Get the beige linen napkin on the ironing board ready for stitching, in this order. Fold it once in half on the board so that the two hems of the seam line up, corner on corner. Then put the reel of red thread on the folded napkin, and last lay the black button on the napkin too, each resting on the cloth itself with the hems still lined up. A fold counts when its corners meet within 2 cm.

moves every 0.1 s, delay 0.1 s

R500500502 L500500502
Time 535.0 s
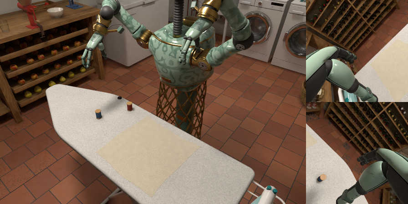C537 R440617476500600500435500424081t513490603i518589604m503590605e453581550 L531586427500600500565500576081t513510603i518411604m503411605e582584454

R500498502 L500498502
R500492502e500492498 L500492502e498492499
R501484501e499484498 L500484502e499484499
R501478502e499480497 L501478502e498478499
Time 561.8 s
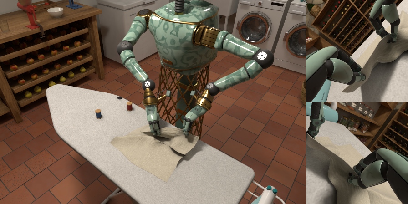C537 R505674427526594477478482404000t513530605i518542605m503539606e468614502 L533667421480595477562531572000t512467605i516457606m504457606e602600449

R497497506
R497497506500501500500
R496497506500502500500
R496498507500502500500
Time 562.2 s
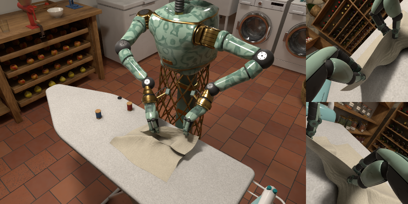C537 R503672429526594476476483405000t514530605i518542605m503539605e466613503 L533667421480595477562531572000t512467605i516457606m504457606e602600449

R496498507500502500500
R496497506500502500500
R496497506
R496498506500501500500
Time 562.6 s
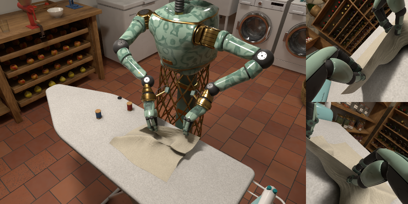C537 R502671431525594476473483405000t514530605i518542605m503539605e464613504 L533667421480595477562531572000t512466605i516456606m504457606e602600449

R495498506500502500500
R495498506500502500500
R495498506500502500500
R500500501500500500500 L500499502
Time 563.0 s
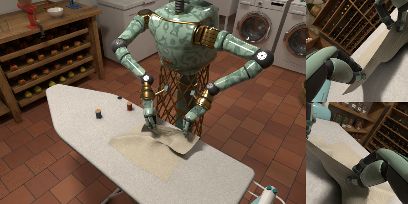C537 R501670432525594475471483406000t515530605i518542605m503539605e462612505 L533667421480595477562531572000t514466605i516456606m504458606e602600449

hold
hold
hold
hold
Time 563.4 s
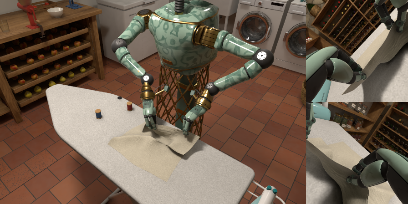C537 R501670432525594475471483406000t515530605i518542605m503539605e462612504 L533667421480595477562531572000t514466605i516456606m504458606e602600449

hold
hold
hold
hold
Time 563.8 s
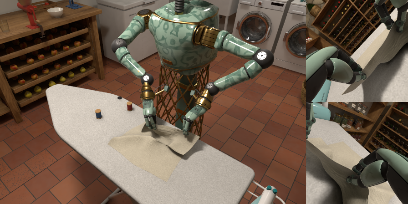C537 R501670432525594475471483406000t515530605i518542605m503539605e462612504 L533667421480595477562531572000t514466605i516456606m504458606e602600449

hold
hold
hold
R495499505500502500500
R492498509499504499500
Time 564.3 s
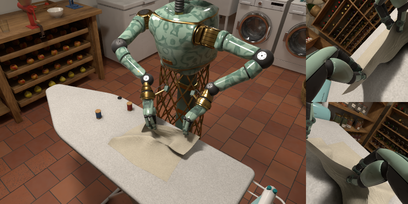C537 R501670432525594475470483406000t515530605i518542605m503539605e462612504 L533667421480595477562531572000t514466605i516456606m504458606e602600449

R490498511499504499500
R488498511499505499500
R489498511499505499500
R491498511500505499500
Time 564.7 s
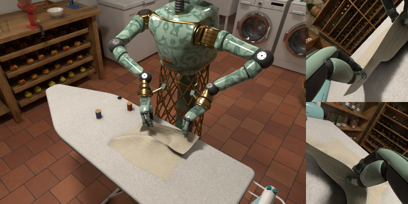C537 R497669436525593472464482409000t516530605i518542605m503540606e458613507 L533667421480595477562531572000t515466605i516456606m504458605e601600449

R494498507
L502500500
hold
hold
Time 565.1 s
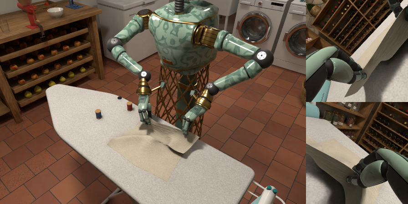C537 R495669438525593471461483410000t516529605i518542605m503540606e456613509 L533667421480595477562531572000t515466605i516456606m504458605e601600449

hold
hold
hold
hold
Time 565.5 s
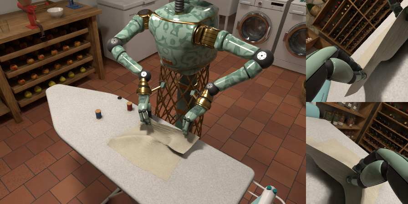C537 R495669438525593472461483410000t516529605i518542605m503540606e456613509 L533667421480595477562531572000t515466605i516456606m504458605e602600449

hold
hold
hold
hold
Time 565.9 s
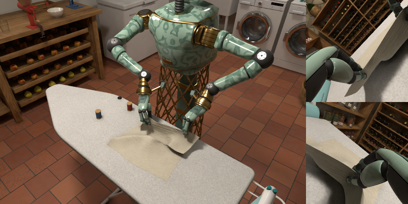C537 R495669438525593472461483410000t516529605i518542605m503540606e456613509 L533667421480595477562531572000t515466605i516456606m504458605e602600449

hold
hold
hold
hold
hold
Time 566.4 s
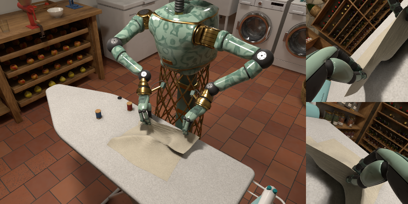C537 R495669438525593472461483410000t516529605i518542605m503540606e456613509 L533667421480595477562531572000t515466605i516456606m504458605e602600449

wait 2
R496500504499501500500
R495499505499502500500t497506499
R494499506500502499500i500496499
R495499506
R495499506499502500500t497506498m501498499
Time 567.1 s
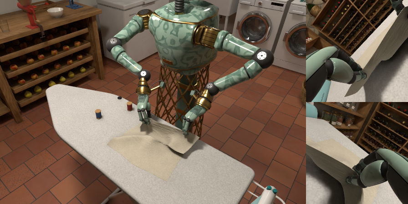C537 R494669439525592470459482411000t516529606i518542605m503540606e455613510 L533667421480595477562531572000t515466605i516456606m504458605e602600449

R495499505499502500500
R497499504
hold
hold
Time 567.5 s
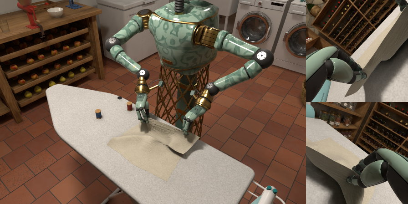C537 R493668440525592469457482411000t515530605i519542606m503540606e454614511 L533667421480595477562531572000t515466605i516456606m504458605e602600449

hold
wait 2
R496499505501501500500
R494497508502503500500
R493497509502503500500
